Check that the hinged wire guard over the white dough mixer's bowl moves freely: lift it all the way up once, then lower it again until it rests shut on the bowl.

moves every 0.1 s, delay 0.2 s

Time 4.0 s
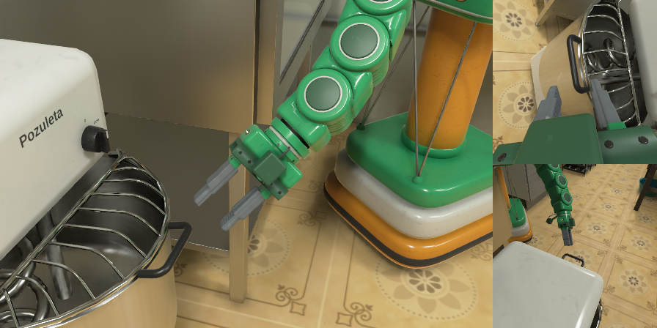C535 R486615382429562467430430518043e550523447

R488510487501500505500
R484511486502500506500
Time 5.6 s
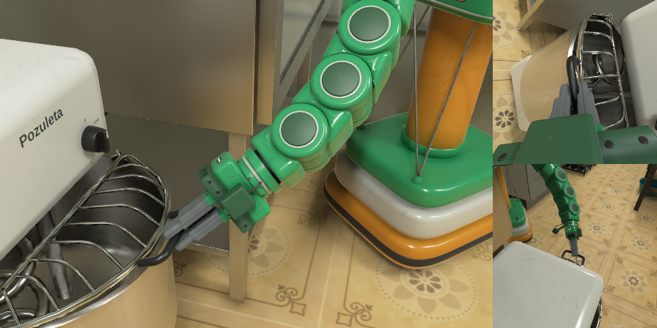C535 R473616372422554469439422516012e548532437

R474454506499500496500
R470460508499500496500
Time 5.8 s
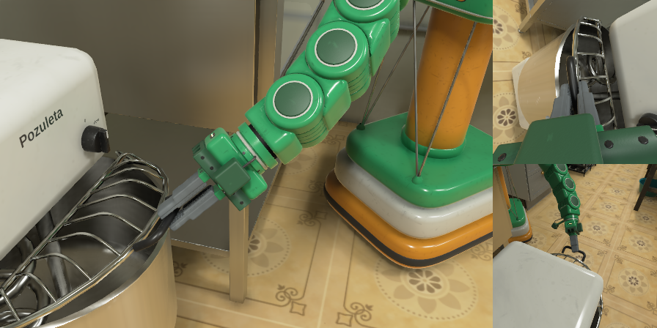C535 R471607373424557469436425517012e546522437

R465463509498499495500
R465470509498499495500
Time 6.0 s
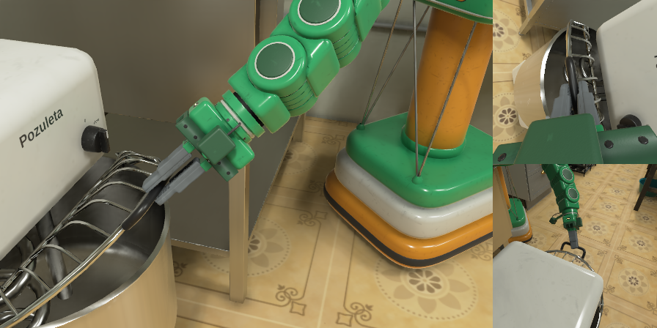C535 R467597374426560468434427517012e544512438

R463474510499499496500
R468481509499499497500
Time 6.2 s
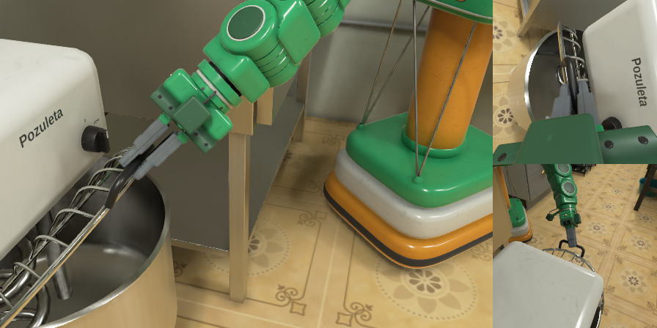C535 R460590375429562467431430519012e539505439

R473486507499499498500
R479490505500499499500
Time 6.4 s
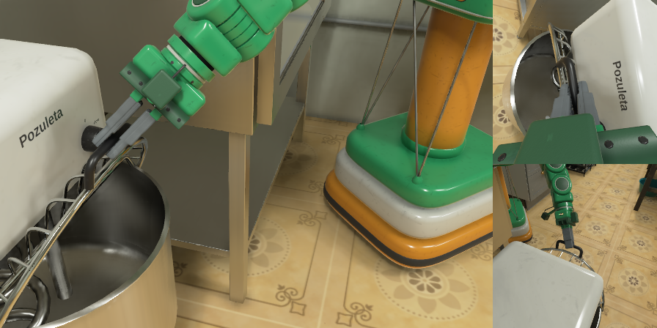C535 R452584377431565467428433519012e534501442

R487494503500499499500
R493496501
